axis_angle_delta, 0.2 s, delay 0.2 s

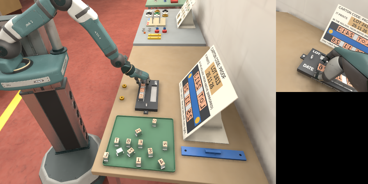R 51 614 37, -27 11 -96, 39 92 0, 18, tips 16 23 125, 15 70 126, 7 44 72. Base. Camera 885 461 671, -77 11 -63, 18 98 -5

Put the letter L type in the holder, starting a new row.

position: 2.5 -1.7 2.7; rotation: 0.30 0.34 -0.89 5.0; gripper: 1.9; thumb: -0.1 -0.1 0.0; index: 0.0 0.1 0.0; middle: -0.1 0.0 0.2
base: 0.0 0.0 0.0
